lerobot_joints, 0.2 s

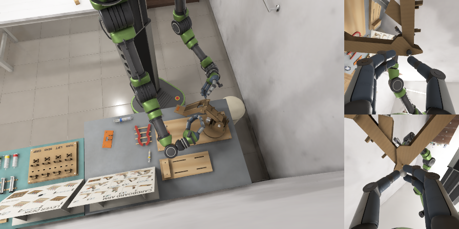R joints 29 25 47 98 -95 150, 542 -234 1069, -21 98 -1, -94 -20 -27, 5, tips 0 -11 145, 12 11 147, -12 10 146. L joints -13 0 69 143 -69 79, 495 -67 1049, 21 -98 0, 48 11 87, 24, tips 0 21 145, 12 -21 146, -12 -20 146. Torso joints 780. Base. Camera 657 -621 2096, -22 29 -93, 81 58 -1
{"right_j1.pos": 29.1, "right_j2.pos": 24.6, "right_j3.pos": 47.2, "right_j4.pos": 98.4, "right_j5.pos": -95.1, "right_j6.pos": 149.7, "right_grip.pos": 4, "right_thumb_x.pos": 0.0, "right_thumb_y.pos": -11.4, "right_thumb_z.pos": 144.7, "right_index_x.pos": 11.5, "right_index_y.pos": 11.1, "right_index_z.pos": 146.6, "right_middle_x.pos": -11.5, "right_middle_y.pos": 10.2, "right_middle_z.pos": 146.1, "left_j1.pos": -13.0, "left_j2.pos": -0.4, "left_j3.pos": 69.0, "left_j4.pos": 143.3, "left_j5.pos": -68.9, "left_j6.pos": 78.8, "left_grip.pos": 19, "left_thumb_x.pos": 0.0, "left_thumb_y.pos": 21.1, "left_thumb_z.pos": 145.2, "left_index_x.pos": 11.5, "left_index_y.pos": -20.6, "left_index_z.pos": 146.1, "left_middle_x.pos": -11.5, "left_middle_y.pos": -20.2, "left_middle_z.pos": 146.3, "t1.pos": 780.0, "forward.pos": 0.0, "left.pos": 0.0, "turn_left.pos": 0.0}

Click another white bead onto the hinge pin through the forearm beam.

{"right_j1.pos": 29.1, "right_j2.pos": 24.6, "right_j3.pos": 47.1, "right_j4.pos": 98.5, "right_j5.pos": -95.1, "right_j6.pos": 149.6, "right_grip.pos": 0, "right_thumb_x.pos": 0.0, "right_thumb_y.pos": -3.3, "right_thumb_z.pos": 141.7, "right_index_x.pos": 11.5, "right_index_y.pos": 2.1, "right_index_z.pos": 142.6, "right_middle_x.pos": -11.5, "right_middle_y.pos": 3.7, "right_middle_z.pos": 143.5, "left_j1.pos": -13.0, "left_j2.pos": -0.3, "left_j3.pos": 69.1, "left_j4.pos": 143.2, "left_j5.pos": -68.8, "left_j6.pos": 78.8, "left_grip.pos": 19, "left_thumb_x.pos": 0.0, "left_thumb_y.pos": 21.6, "left_thumb_z.pos": 145.3, "left_index_x.pos": 11.5, "left_index_y.pos": -20.4, "left_index_z.pos": 146.2, "left_middle_x.pos": -11.5, "left_middle_y.pos": -20.1, "left_middle_z.pos": 146.1, "t1.pos": 780.0, "forward.pos": 0.1, "left.pos": 0.1, "turn_left.pos": 0.0}
